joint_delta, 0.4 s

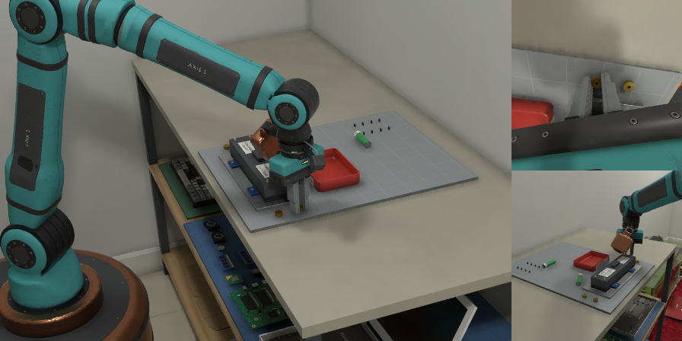R joints 24 10 103 0 67 -151, 675 -275 24, 0 0 -100, -80 -59 0, 14. Camera 541 -1786 898, 3 89 -46, 100 -7 -7

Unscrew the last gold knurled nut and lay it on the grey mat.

R500501501500498500515
